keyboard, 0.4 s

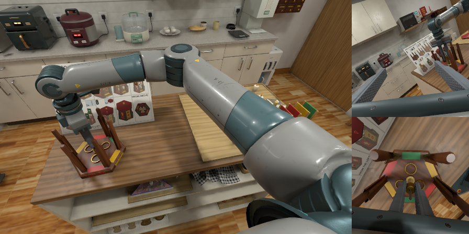R -313 491 363, 0 100 0, 62 0 -79, 21. L -608 287 64, 24 7 97, 92 31 -25, 128. Base. Head -28 45. Camera 579, 0 70 71, 100 0 0

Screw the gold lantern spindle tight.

R> z19
